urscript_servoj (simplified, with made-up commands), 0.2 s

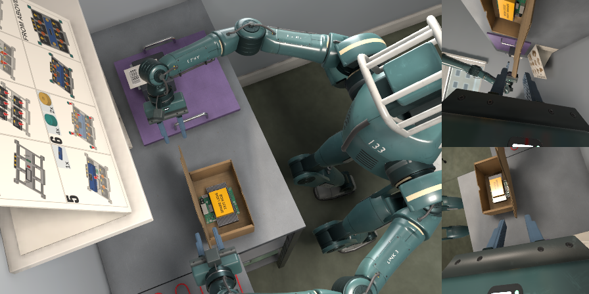R joints 101 28 -83 46 -61 94 -66, 605 -173 1027, -2 52 -85, 100 0 -2, 40. L joints 96 33 -77 49 -38 85 112, 601 141 1086, -1 -88 -47, 100 0 -2, 34. Torso joints 297. Base. Camera 594 409 2301, -7 -37 -93, -95 30 -4
right: servoj([1.7553, 0.4850, -1.4486, 0.8041, -1.0701, 1.6474, -1.1486])
right: rq_move(163)
left: servoj([1.6749, 0.5780, -1.3393, 0.8541, -0.6688, 1.4776, 1.9549])
left: rq_move(177)
set_torso([0.297])
set_base([0.000, 0.000, 0.0000])

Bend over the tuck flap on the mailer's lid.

right: servoj([1.7315, 0.5066, -1.4496, 0.8754, -1.0781, 1.5942, -1.1149])
right: rq_move(176)
left: servoj([1.6615, 0.5678, -1.3411, 0.8817, -0.6715, 1.4419, 1.9676])
set_base([0.000, 0.000, 0.0001])
